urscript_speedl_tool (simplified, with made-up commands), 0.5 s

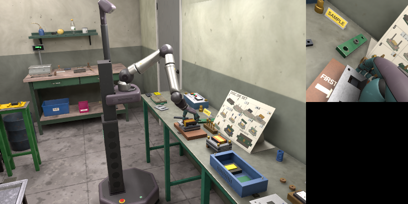R 241 714 1598, -1 100 5, 95 -1 31, 74, tips 15 2 125, 21 91 125, 4 92 125, -13 91 121, -27 87 110. Base. Camera 1625, -1 33 94, 100 4 0

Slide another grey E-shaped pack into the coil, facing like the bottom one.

speedl(in_tool([0.000, 0.004, -0.004, -0.02, -0.01, 0.01]), a=5)
rq_move(31)
set_thumb([0.000, -0.080, 0.007])
set_index([0.001, 0.049, 0.000])
set_middle([0.000, 0.031, 0.002])
set_ring([-0.001, 0.024, 0.000])
set_little([0.001, 0.009, -0.002])
set_base([0.000, 0.000, 0.000])
